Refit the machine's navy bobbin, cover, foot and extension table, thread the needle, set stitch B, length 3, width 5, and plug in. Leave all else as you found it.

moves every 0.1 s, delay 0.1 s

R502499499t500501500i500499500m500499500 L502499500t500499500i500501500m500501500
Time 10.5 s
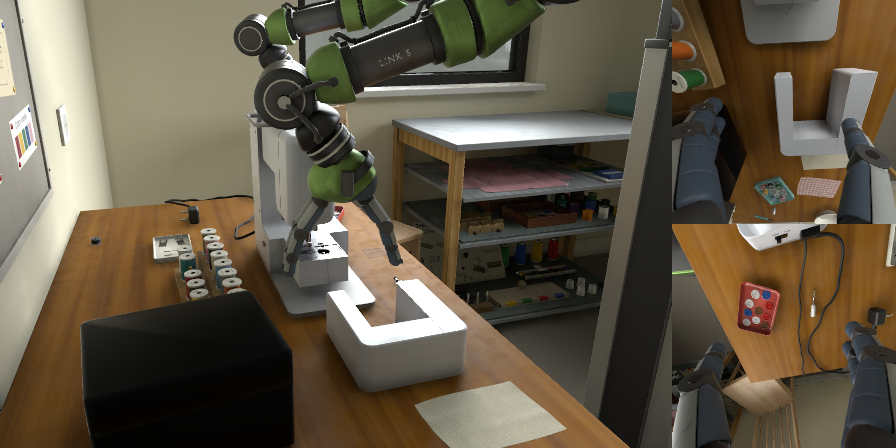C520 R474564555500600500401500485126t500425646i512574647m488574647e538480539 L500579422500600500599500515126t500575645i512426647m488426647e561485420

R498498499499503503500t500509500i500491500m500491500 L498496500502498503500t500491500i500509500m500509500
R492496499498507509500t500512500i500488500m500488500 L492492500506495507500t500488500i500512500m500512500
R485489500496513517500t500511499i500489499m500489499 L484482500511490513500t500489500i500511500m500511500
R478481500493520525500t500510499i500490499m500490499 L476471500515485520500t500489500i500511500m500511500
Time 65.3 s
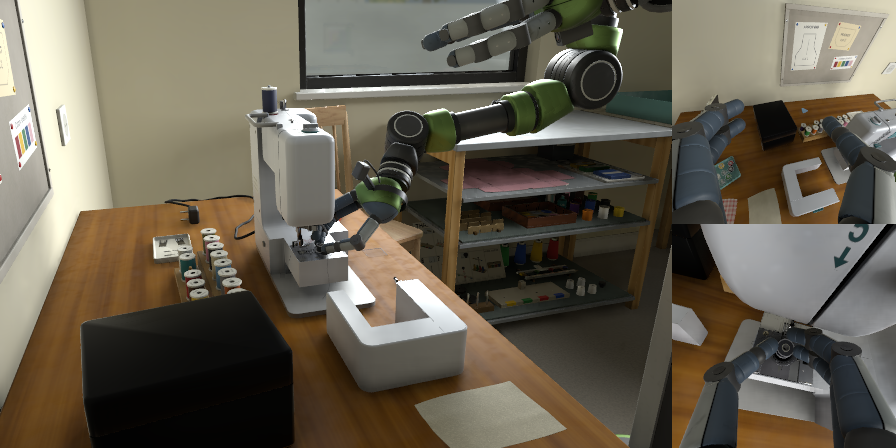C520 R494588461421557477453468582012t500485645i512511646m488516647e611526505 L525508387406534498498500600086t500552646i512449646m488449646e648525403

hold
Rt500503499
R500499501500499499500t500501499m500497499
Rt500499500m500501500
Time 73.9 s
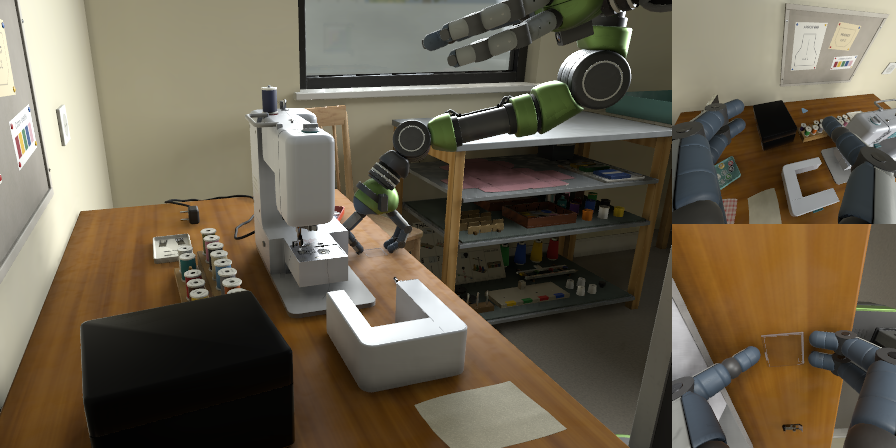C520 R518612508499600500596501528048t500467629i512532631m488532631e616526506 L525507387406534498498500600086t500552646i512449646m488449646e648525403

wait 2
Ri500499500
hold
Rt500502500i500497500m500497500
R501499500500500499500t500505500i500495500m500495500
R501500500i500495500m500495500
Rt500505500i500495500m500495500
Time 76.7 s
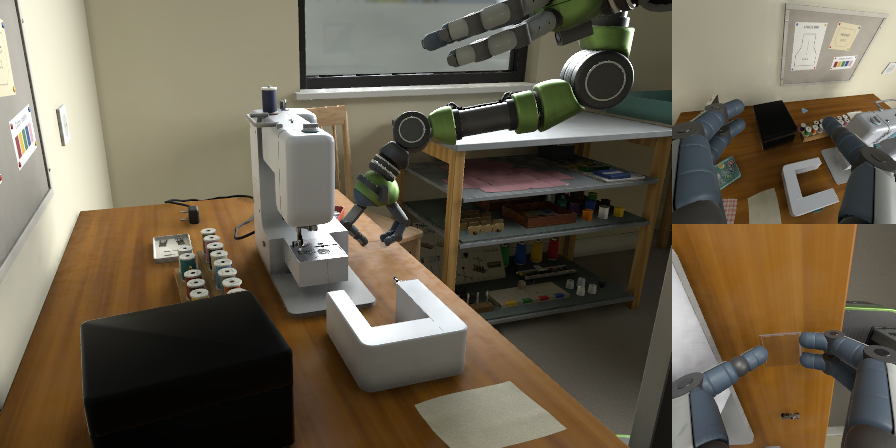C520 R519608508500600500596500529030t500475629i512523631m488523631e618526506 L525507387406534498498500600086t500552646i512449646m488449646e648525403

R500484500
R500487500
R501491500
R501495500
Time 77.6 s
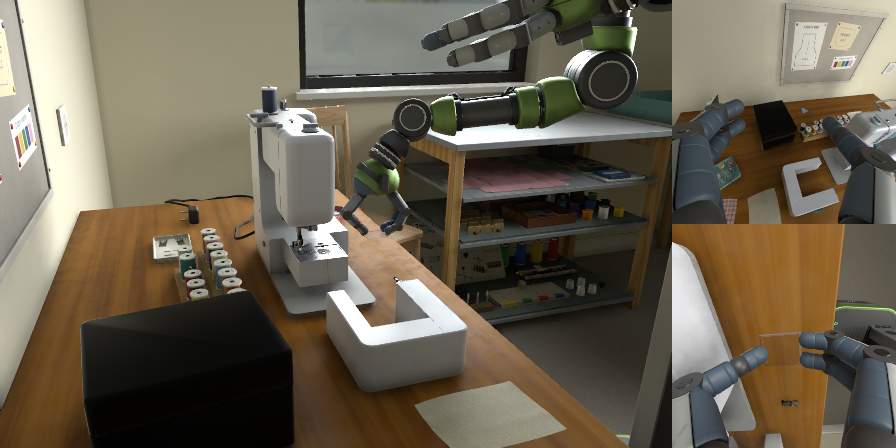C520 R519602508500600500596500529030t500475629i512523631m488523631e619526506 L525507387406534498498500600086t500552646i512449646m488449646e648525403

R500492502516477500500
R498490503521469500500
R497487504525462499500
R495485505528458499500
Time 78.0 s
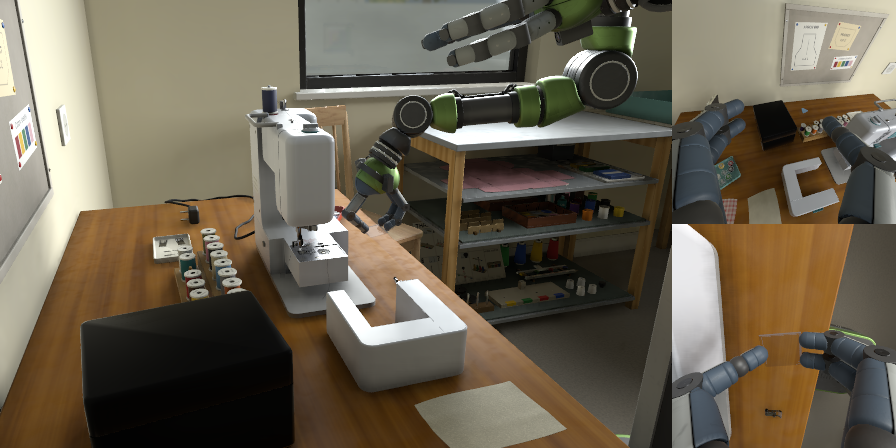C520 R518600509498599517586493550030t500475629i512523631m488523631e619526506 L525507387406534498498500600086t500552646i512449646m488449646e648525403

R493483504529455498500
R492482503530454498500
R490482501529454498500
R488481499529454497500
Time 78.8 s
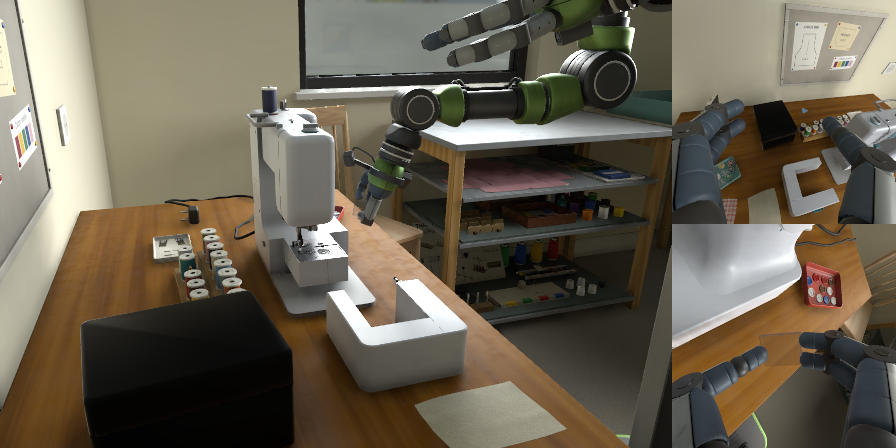C520 R511589510463574556511443582030t500475629i512523631m488523631e618526506 L525507387406534498498500600086t500552646i512449646m488449646e648525403

R486483483528453494500
R487485480527453493500
R488487477527453493500
R490488475527453492500
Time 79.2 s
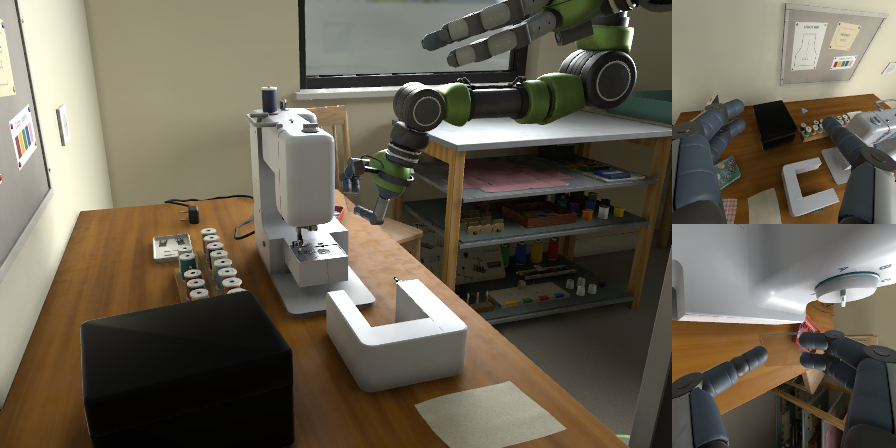C520 R507584506442562553475425561030t500475629i512523631m488523631e618526506 L525507387406534498498500600086t500552646i512449646m488449646e648525403

R492490472527452491500
R494492470526453490500
R496495468526453489500
R498497468526453488500
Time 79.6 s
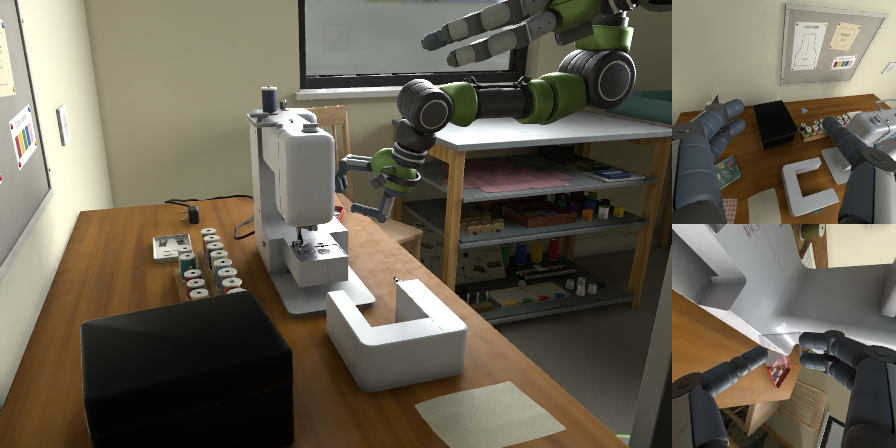C520 R503581496423555533445417510030t500475629i512523631m488523631e617526506 L525507387406534498498500600086t500552646i512449646m488449646e648525403

R501500467526453487500
R504501467526453486500
R507502468526454485500
R508503469526454484500
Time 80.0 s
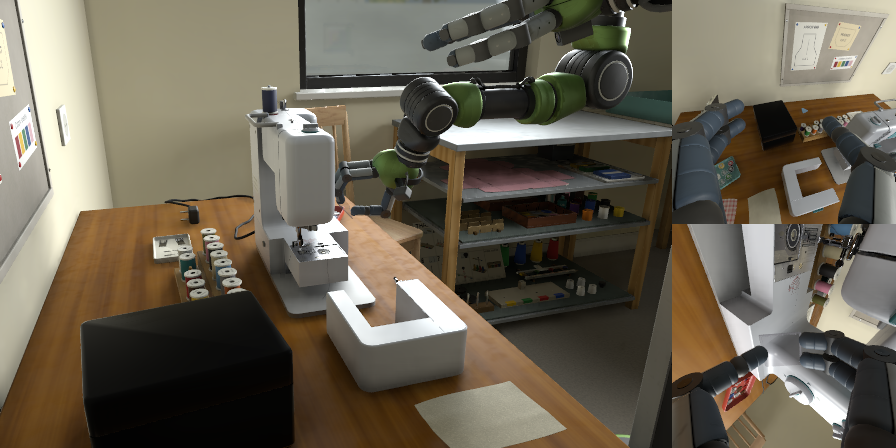C520 R502581485421561509442430458030t500475629i512523631m488523631e616526505 L525507387406534498498500600086t500552646i512449646m488449646e648525403

R510503471526454484500
R512504472526454483500
R513503475526454482500
R514502477526455482500
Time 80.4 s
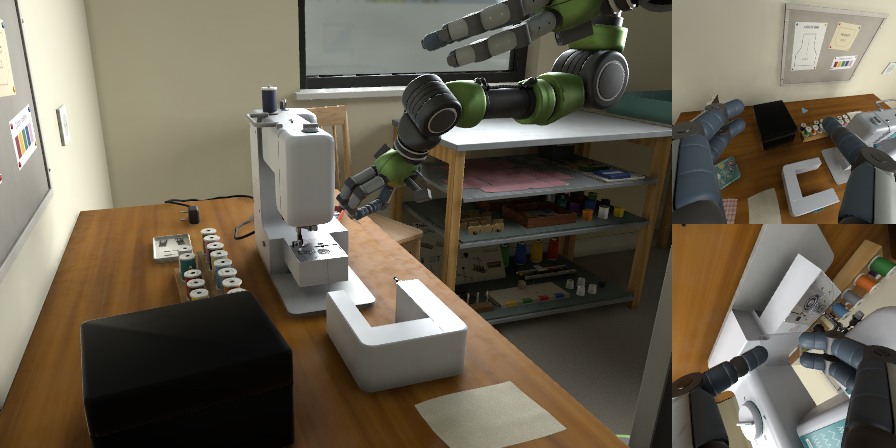C520 R505582476431572493459453422030t500475629i512523631m488523631e613526504 L525507387406534498498500600086t500552646i512449646m488449646e648525403

R513500480526455482500
R512499482526456482500
R507499484525460483500
R499500486522465485500
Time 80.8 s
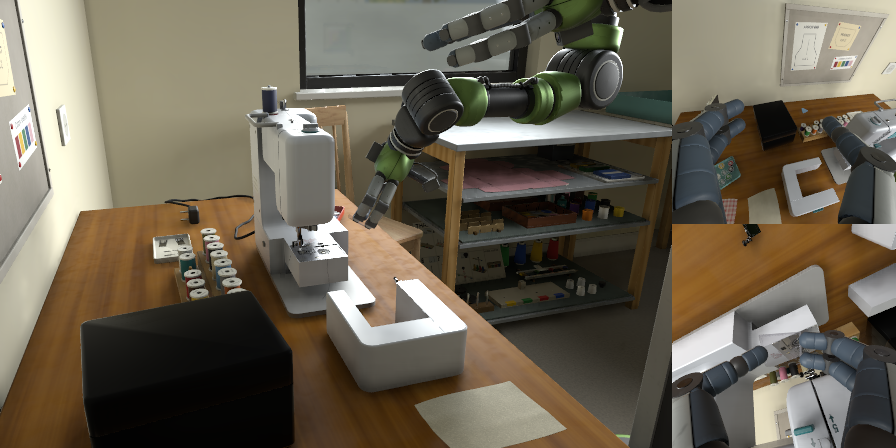C520 R509583469455589487502486401030t500475629i512523631m488523631e610526502 L525507387406534498498500600086t500552646i512449646m488449646e648525403

R489505488516476489500
R481509490509486494500
R484508493
R490505497
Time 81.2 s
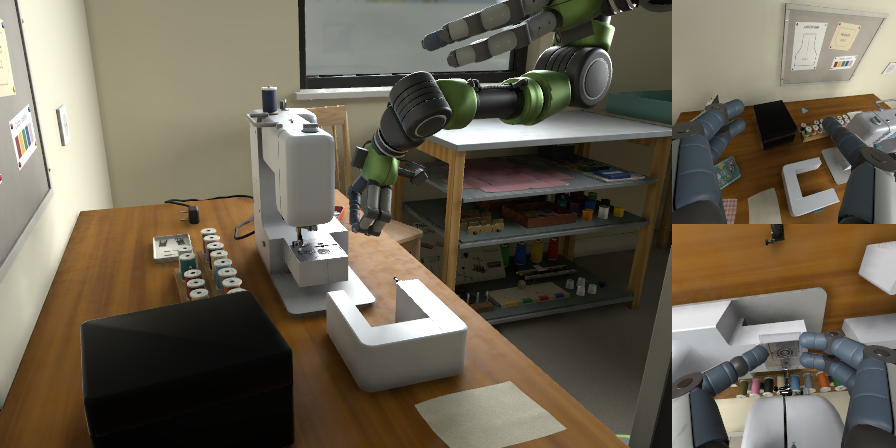C520 R506585465469595492527501404030t500475629i512523631m488523631e603525497 L525507387406534498498500600086t500552646i512449646m488449646e648525403

R497502499500499500500
hold
hold
hold
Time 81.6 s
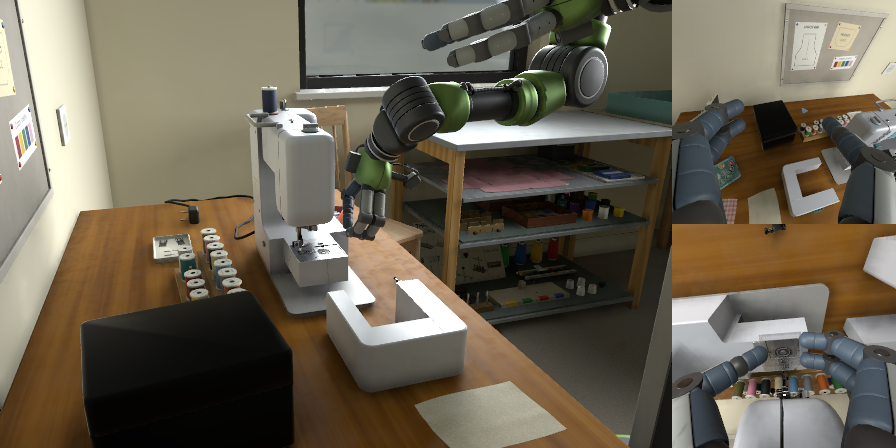C520 R505586464470595492528501404030t500475629i512523631m488523631e600524496 L525507387406534498498500600086t500552646i512449646m488449646e648525403

hold
R493503499
R487506497
R482509496
R482510496
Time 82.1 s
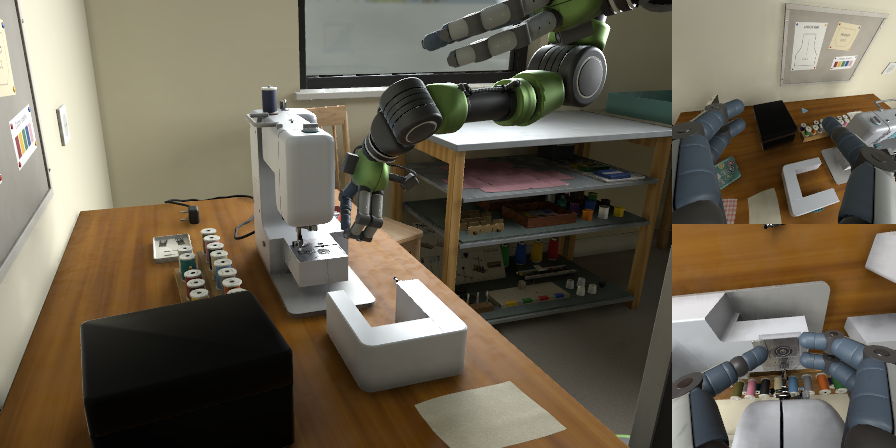C520 R503587464469595492528501404030t500475629i512523631m488523631e599524495 L525507387406534498498500600086t500552646i512449646m488449646e648525403

R485509496
R489508498
R494505499
hold
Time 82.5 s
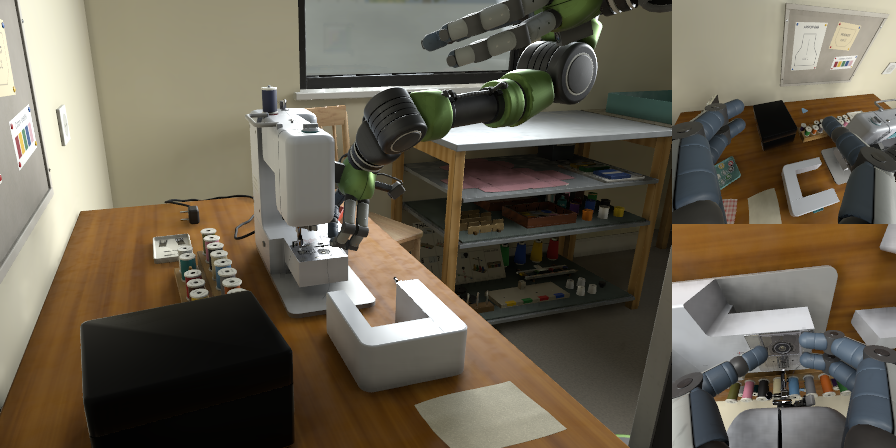C520 R498590463470595492528501404030t500475629i512523631m488523631e594522492 L524507387406534498498500600086t500552646i512449646m488449646e648525403

hold
hold
Rt500505498m500497500
hold
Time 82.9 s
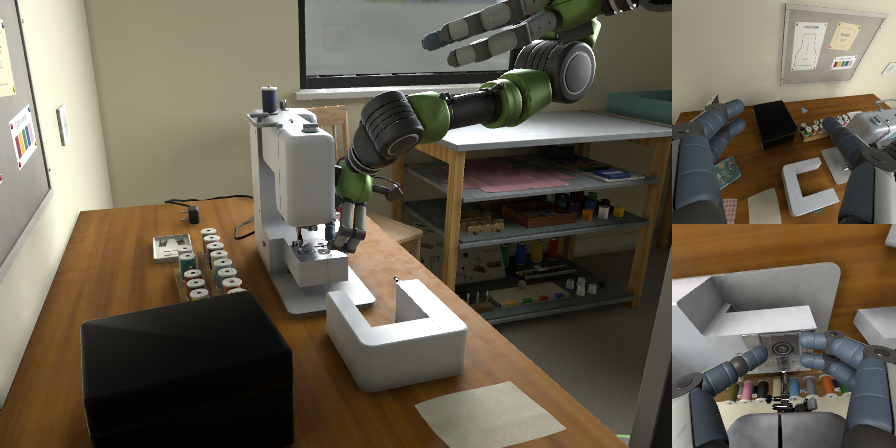C520 R497591462469595492528501404030t500475629i512523631m488523631e593522492 L525507387406534498498500600086t500552646i512449646m488449646e648525403

Rt500504498i500498499m500498499
Rt500501500i500499500m500499500
Rt500499500i500501500m500501499
Rt500497500i500502500m500502499
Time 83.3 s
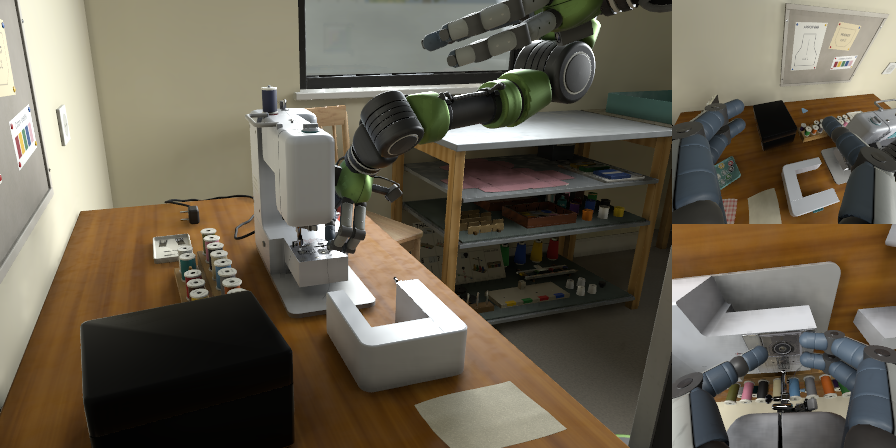C520 R497591462469595492528501404030t500476629i512523631m488523631e593522492 L525507387406534498498500600086t500552646i512449646m488449646e648525403

Rt500496500i500504500m500504500
R502496501t500495500i500506500m500506500
R504493502499500501500t500504500i500495500m500496500
R504491503498500505500t500512500i500488500m500488500
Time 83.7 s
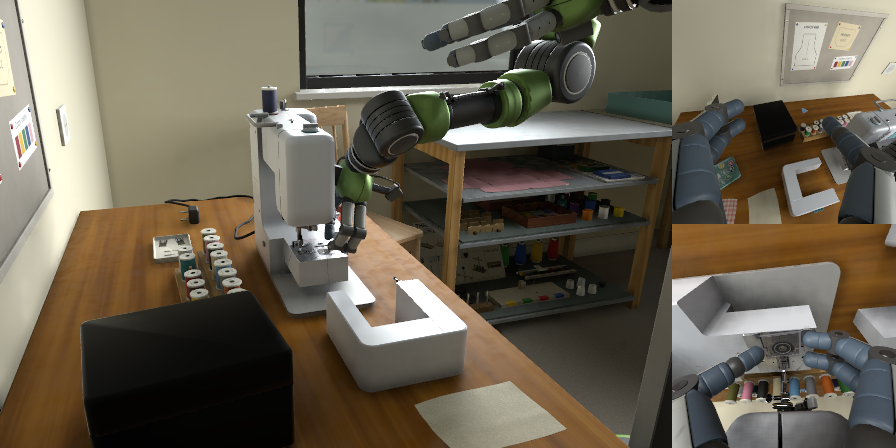C520 R497590462469595492528501404038t500472629i512527631m488527631e593522492 L525507387406534498498500600086t500552646i512449646m488449646e648525403

R503492505496500510500
R501492507494500517500t500502499i500498499m500499499
R499493508493500521500t500504498i500497498m500497498
R499494508493500522500t500501500i500499500m500499500
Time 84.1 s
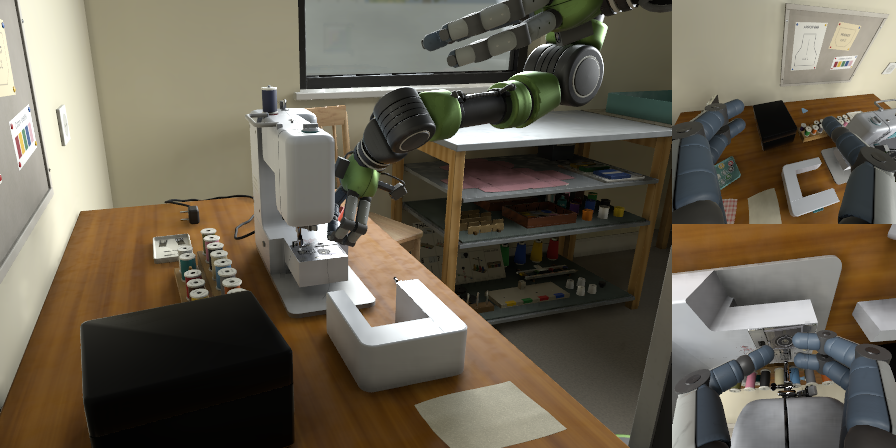C520 R497588464459590488528500404019t500481629i512517630m488518630e598524495 L525507387406534498498500600086t500552646i512449646m488449646e648525403

R499494507493499519500t500504500i500497500m500496500
R499496504495499514500t500503500i500497500
Rt500502499
R500499501t500500501i500499500m500500501
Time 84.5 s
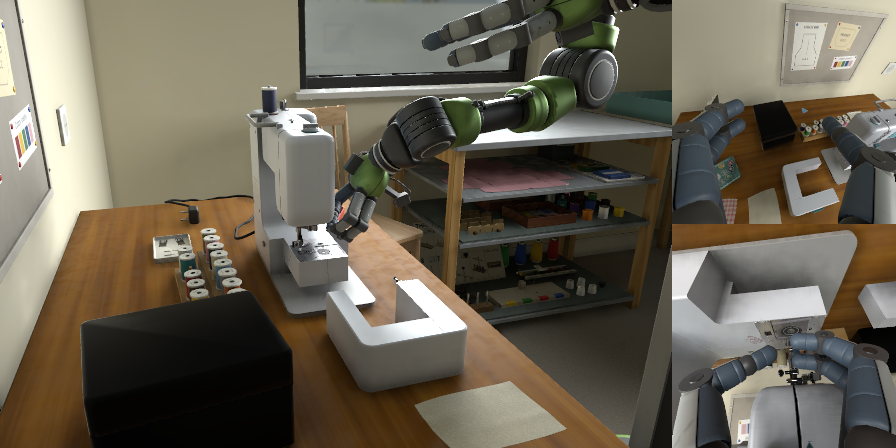C520 R496586466443580483529500404012t500485628i512514630m488514630e607526500 L525507387406534498498500600086t500552646i512449646m488449646e648525403

Ri500501501
hold
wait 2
R495502500
R489505500
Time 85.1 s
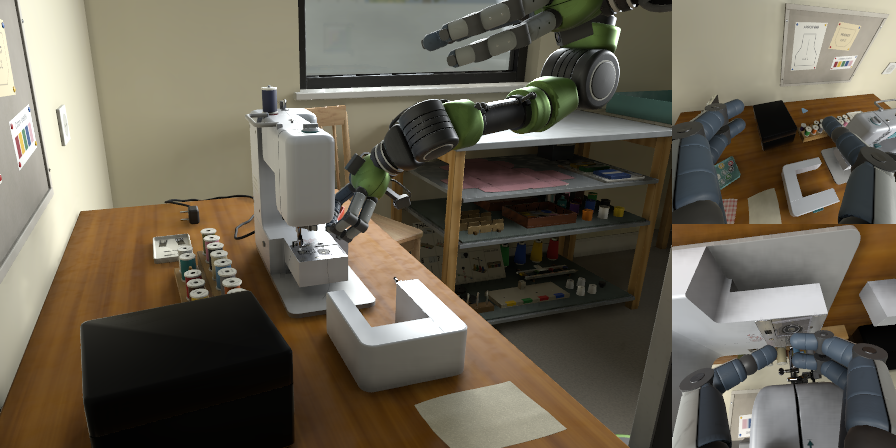C520 R496586466441579482529500404013t500484629i512515631m488515631e608526501 L525507387406534498498500600086t500552646i512449646m488449646e648525403

R486508500
R488510500
R493508500
hold
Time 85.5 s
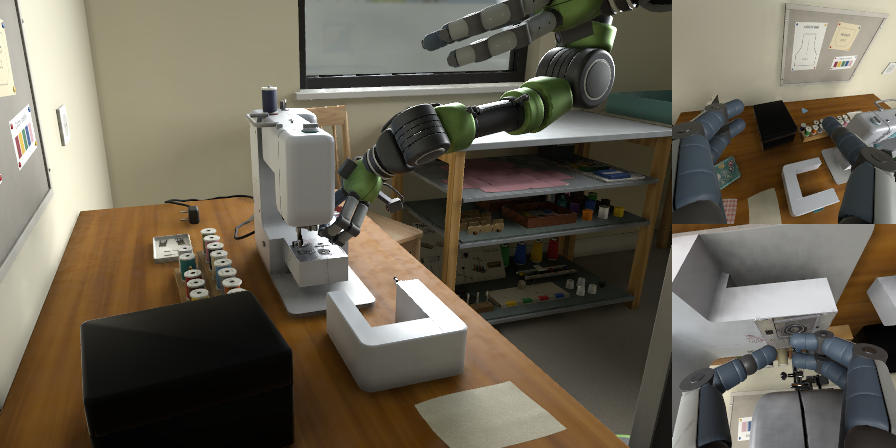C520 R492588466441579482529500404013t500484629i512515631m488515631e604525499 L525507387406534498498500600086t500552646i512449646m488449646e648525403

hold
hold
hold
hold
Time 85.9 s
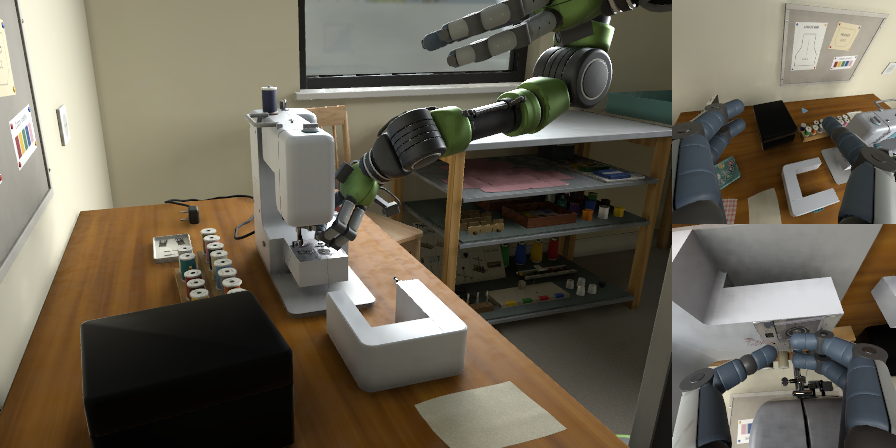C520 R491589466441579482529500404013t500484629i512515631m488515631e603525498 L525507387406534498498500600086t500552646i512449646m488449646e648525403

hold
R500501500
R500502500
R500504500
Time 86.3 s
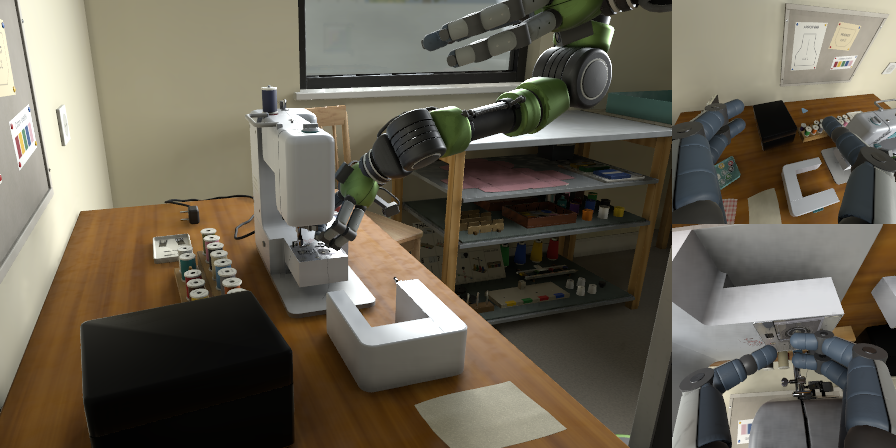C520 R491589466441579482529500404013t500484629i512515631m488515631e603525498 L525507387406534498498500600086t500552646i512449646m488449646e648525403

R501504500501501500500
R501505500
R501505501
R501506501
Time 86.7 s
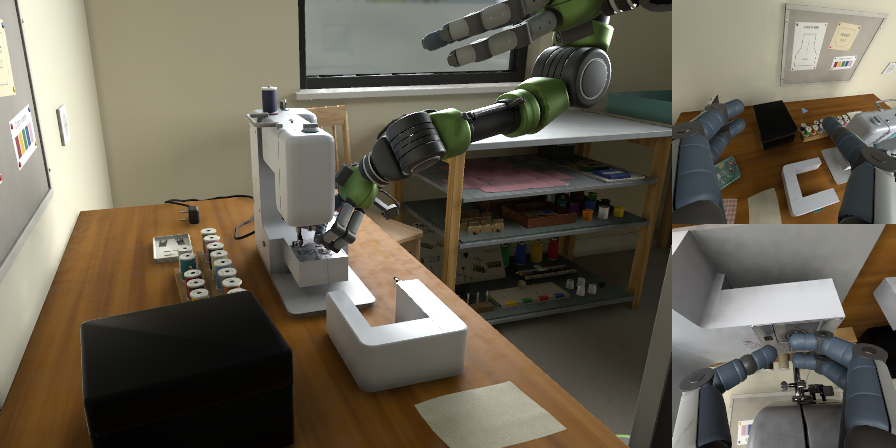C520 R491590465441579483528500404013t500484629i512514630m488515631e603525498 L525507387406534498498500600086t500552646i512449646m488449646e648525403

R501507502
R502509502
R502510502i500502503
hold
